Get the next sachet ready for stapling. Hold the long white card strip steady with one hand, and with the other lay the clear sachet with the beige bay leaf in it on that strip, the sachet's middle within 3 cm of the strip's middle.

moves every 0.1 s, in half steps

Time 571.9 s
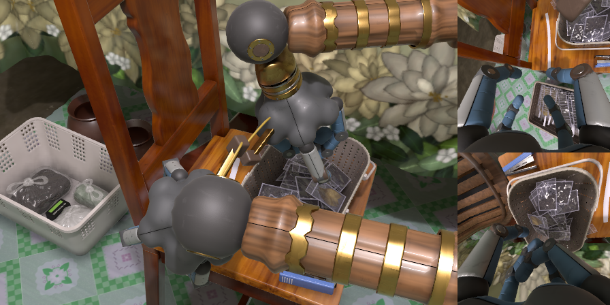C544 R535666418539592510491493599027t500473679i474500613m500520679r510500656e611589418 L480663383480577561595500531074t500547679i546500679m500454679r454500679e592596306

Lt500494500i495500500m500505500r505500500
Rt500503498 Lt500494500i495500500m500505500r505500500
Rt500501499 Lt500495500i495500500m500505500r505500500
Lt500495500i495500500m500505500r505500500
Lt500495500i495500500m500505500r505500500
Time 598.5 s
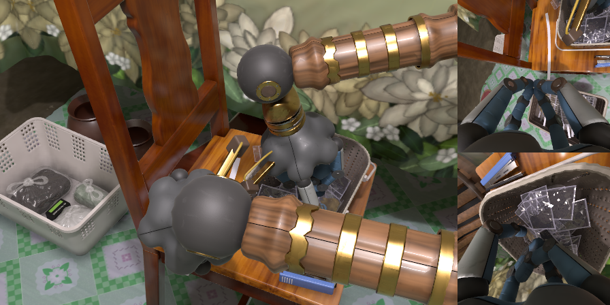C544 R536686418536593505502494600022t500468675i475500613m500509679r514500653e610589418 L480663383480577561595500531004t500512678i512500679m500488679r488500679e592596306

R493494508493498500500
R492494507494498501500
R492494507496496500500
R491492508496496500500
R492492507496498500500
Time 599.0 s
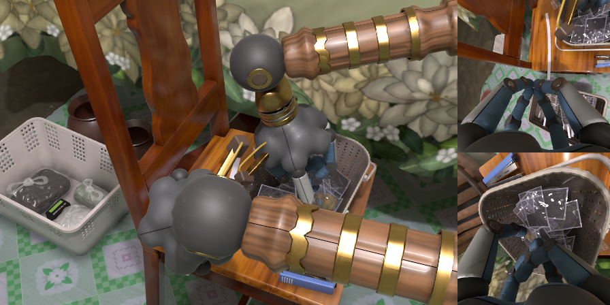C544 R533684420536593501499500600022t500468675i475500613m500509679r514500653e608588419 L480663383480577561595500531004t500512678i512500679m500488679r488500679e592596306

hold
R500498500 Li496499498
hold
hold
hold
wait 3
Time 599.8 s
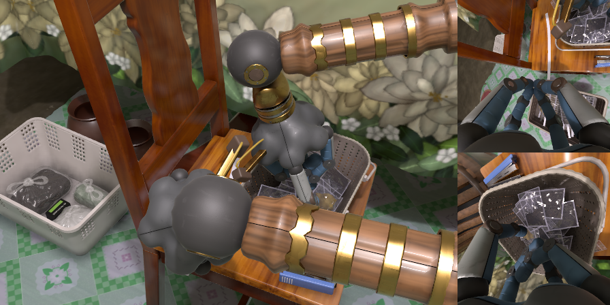C544 R533684421536593500498501600022t500468675i475500613m500509679r514500653e607587420 L480663383480577561595500531004t500512678i512500679m500488679r488500679e592596306

hold
hold
hold
hold
hold
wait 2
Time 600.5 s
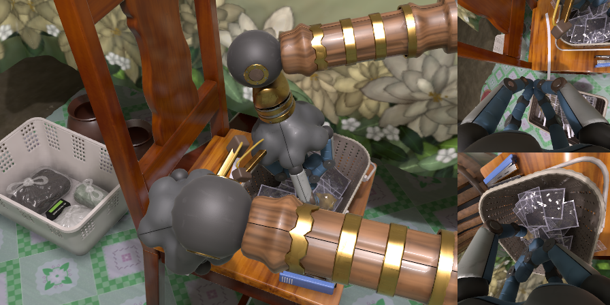C544 R533684421536593500498501600022t500468675i475500613m500509679r514500653e607587420 L480663383480577561595500531004t500512678i512500679m500488679r488500679e592596306

hold
hold
R504496500500502500500
R508494498503504501500
R510494497503504501500
R510496497502504499500
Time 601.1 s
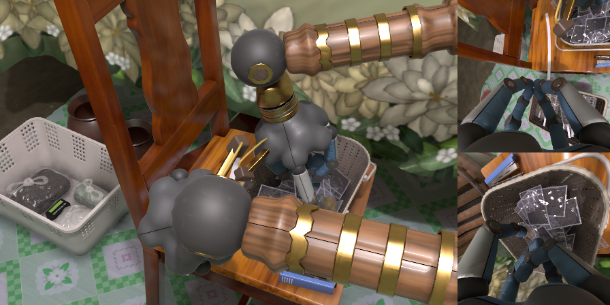C544 R534683420535593500501499600022t500468675i475500613m500509679r514500653e609588419 L480663383480576561595500531004t500512678i512500679m500488679r488500679e592596306

R515500494502508499500
R523506489502512499500
R526510489500510500500
R521508492500508500500
R511506496498504501500
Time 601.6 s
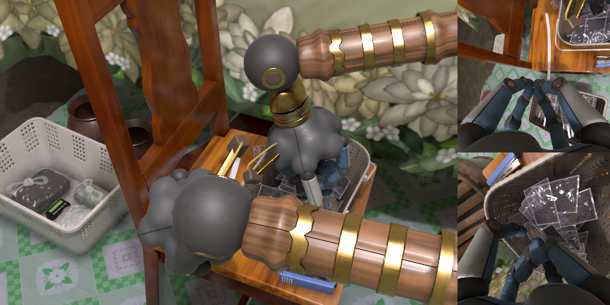C544 R539685418536593498510499600022t500468675i475500613m500509679r514500653e614590418 L480663383480576561595500531004t500512678i512500679m500488679r488500679e592596306

R503508498496500500500
R500508500496498500500
R497506502494498501500
R497502502
R494498501497498502500
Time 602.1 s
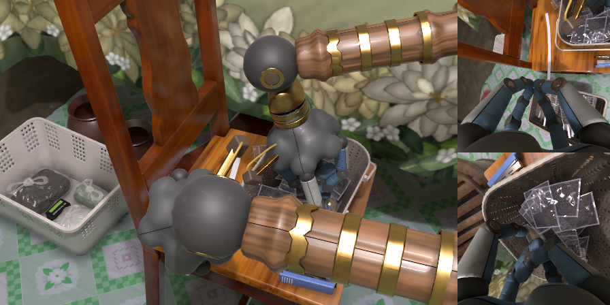C544 R538687418535593494508503600022t500468675i475500613m500509679r514500653e613589419 L480663383480577561595500531004t500512678i512500679m500488679r488500679e592596306

R491496501497498502500
R490494503
R490494503497498499500
R491494505
R491494505
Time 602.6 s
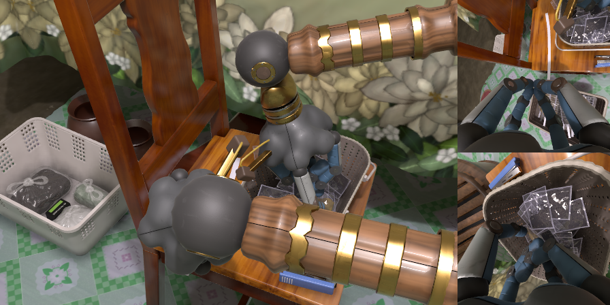C544 R535686419535593493507505600022t500468675i475500613m500509679r514500653e610588419 L480663383480577561595500531004t500512678i512500679m500488679r488500679e592596306

R491494505
R490492506
R490492506
R490494506
R490494506e486492513
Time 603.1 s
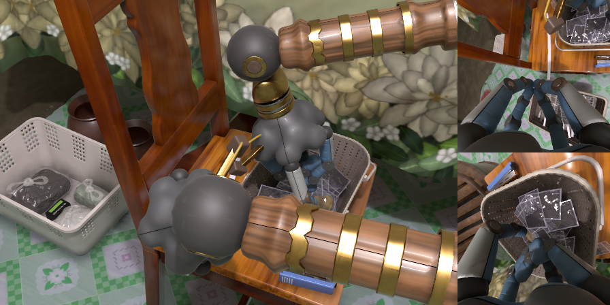C544 R532684420535593493507505600022t500468675i475500613m500509679r514500653e607587420 L480663383480577561595500531004t500512678i512500679m500488679r488500679e592596306

R490494506
R492494507
R495496503498500501500
hold
hold
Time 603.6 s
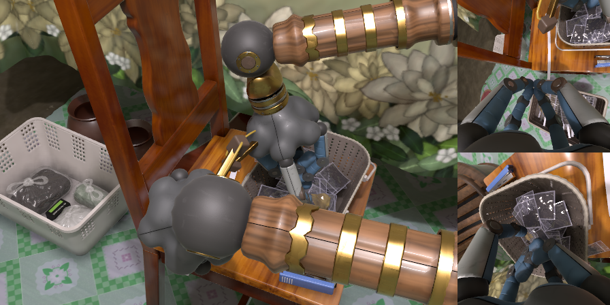C544 R530684421535593492507506600022t500468675i475500613m500509679r514500653e605586422 L480663383480577561595500531004t500512678i512500679m500488679r488500679e592596306

hold
hold
hold
hold
hold
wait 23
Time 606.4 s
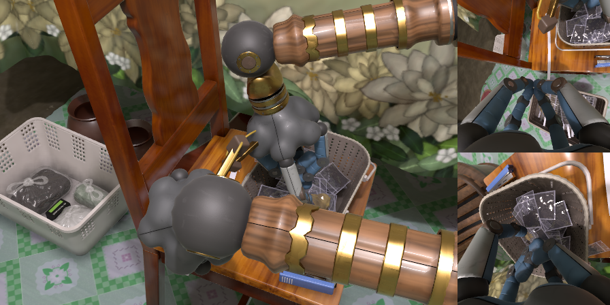C544 R530684421535593492507506600022t500468675i475500613m500509679r514500653e605586422 L480663383480577561595500531004t500512678i512500679m500488679r488500679e592596306

hold
hold
hold
hold
hold
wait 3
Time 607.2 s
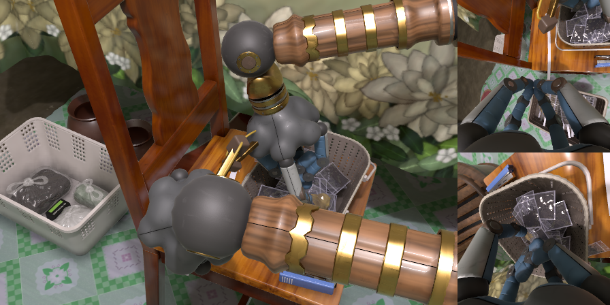C544 R530684421535593492507506600022t500468675i475500613m500509679r514500653e605586422 L480663383480577561595500531004t500512678i512500679m500488679r488500679e592596306

hold
hold
hold
hold
Lr505500498
hold
hold
Lr505500497
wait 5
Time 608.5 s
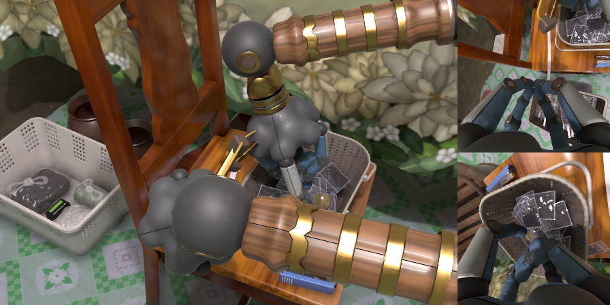C544 R530684421535593492507506600022t500468675i475500613m500509679r514500653e605586422 L480663383480577561595500531004t500512678i512500679m500488679r489500679e592596306

hold
hold
hold
hold
hold
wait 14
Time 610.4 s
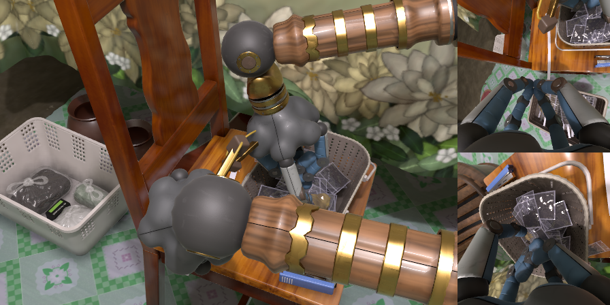C544 R530684421535593492507506600022t500468675i475500613m500509679r514500653e605586422 L480663383480577561595500531004t500512678i512500679m500488679r489500679e592596306

hold
hold
Lr504500498
hold
hold
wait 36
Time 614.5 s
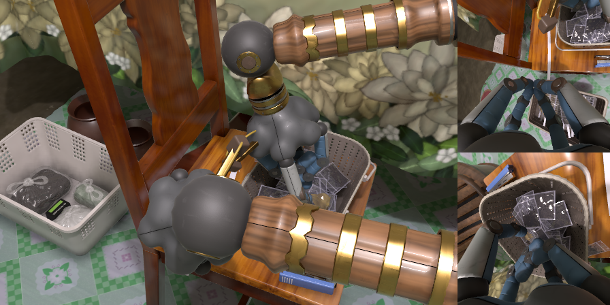C544 R530684421535593492507506600022t500468675i475500613m500509679r514500653e605586422 L480663383480577561595500531004t500512678i512500679m500488679r489500679e592596306

hold
hold
hold
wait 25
R506486499
R512476497501500502500
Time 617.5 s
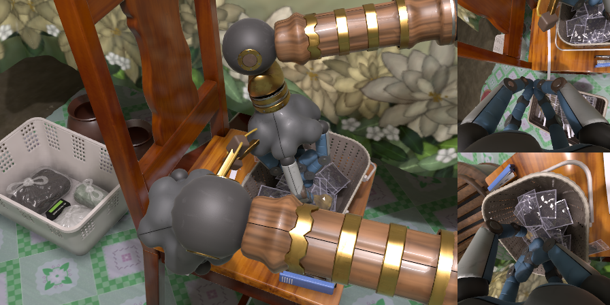C544 R531682421535593492507506600022t500468675i475500613m500509679r514500653e606586422 L480663383480577561595500531004t500512678i512500679m500488679r489500679e592596306

R511478496503506510500
R510482494505512516500
R510484494505514520500
R509484495506514522500
R509486495508514521500
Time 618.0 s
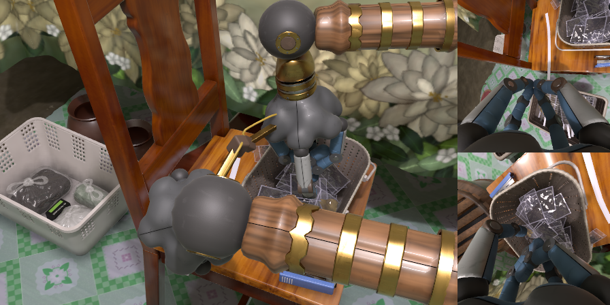C544 R533677420518598494517503598022t500468675i475500613m500509679r514500653e622592418 L480663383480576561595500531004t500512678i512500679m500488679r489500679e592596306

R510488497507514519500
R509488495505514520500
R509486495506514522500
R510484494508514521500
R510484494507512519500 L502498499
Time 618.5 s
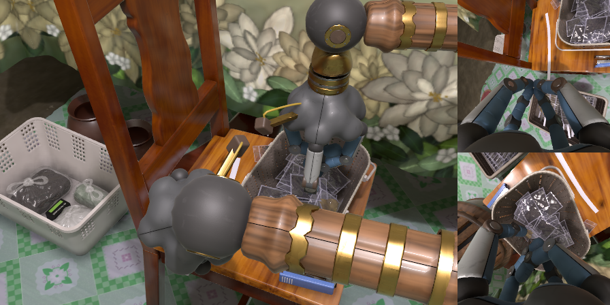C544 R534674419499600498529502596022t500468675i475500613m500509679r514500653e638596412 L480663383480576561595500531004t500512678i512500679m500488679r489500679e592596306

R506490494503508512500
hold
hold
hold
hold
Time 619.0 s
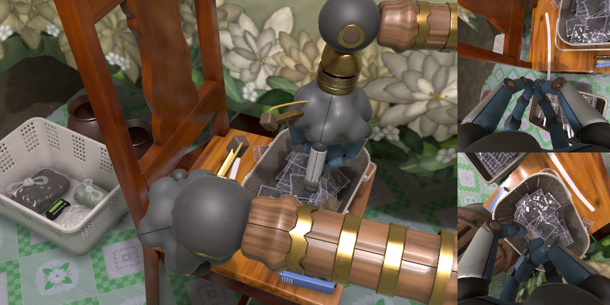C544 R534673418494600499532503595022t500468675i475500613m500509679r514500653e642596411 L480663383480577561595500531004t500512678i512500679m500488679r489500679e592596306

hold
Ri502500509m500507501r494500507
Ri504500512r489500510
Ri505500512m500507501r491500506 Lr504499498
Ri505500512m500507501r488500510
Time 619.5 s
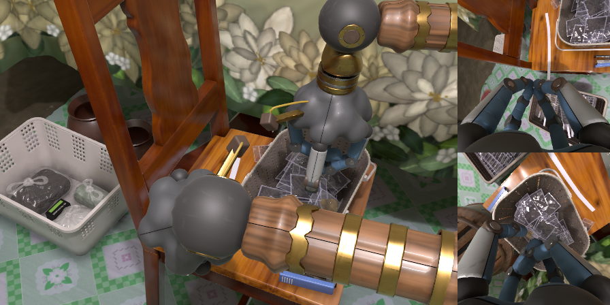C544 R534673418494600499532503595029t500468675i479500624m500516680r504500662e642596411 L480663383480577561595500531004t500512678i512500679m500488679r488500679e592596306

Ri506500512m500507500r488500509
Ri506500512m500507501r487500509
Ri507500511m500507500r487500508
Rt500499501i508500511m500507500r486500508
Rt500498502i508500511m500507500r486500507
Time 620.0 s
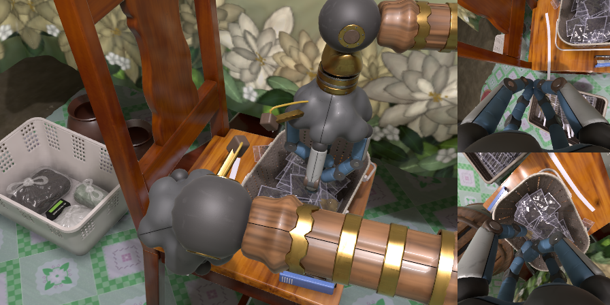C544 R534673418494600499532503595040t500467676i489500643m500527680r483500677e642596411 L480663383480577561595500531004t500512678i512500679m500488679r488500679e592596306

Rt500497502i509500510m500507499r486500506
Rt500496503i509500511m500507500r485500506
Rt500497502i510500510m500505499r485500505
Ri510500510r485500505
Ri494500499r493500500
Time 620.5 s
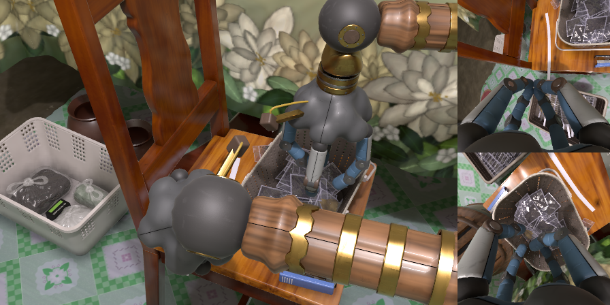C544 R534673418494600499532503595052t500463679i502500659m500534679r461500685e642596411 L480663383480577561595500531004t500512678i512500679m500488679r488500679e592596306

Ri511500509r493500499
Ri512500509r484500503
Ri512500509r484500503
Ri513500508r484500502 Lr504500498
Ri513500507r484500501
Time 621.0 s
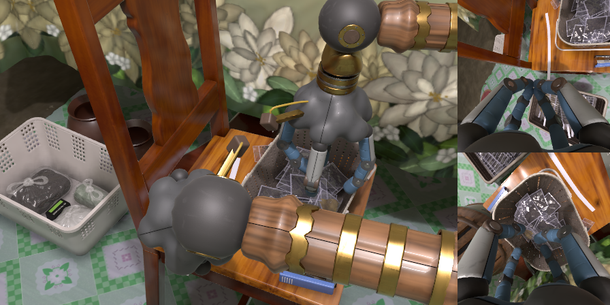C544 R534673418494600499532503595053t500463679i516500670m500535679r442500687e642596411 L480663383480577561595500531004t500512678i512500679m500488679r488500679e592596306

Ri513500507r484500501
Ri514500506r484500500
Ri513500505r484500499
Ri512500503r484500498
Ri511500502r484500497
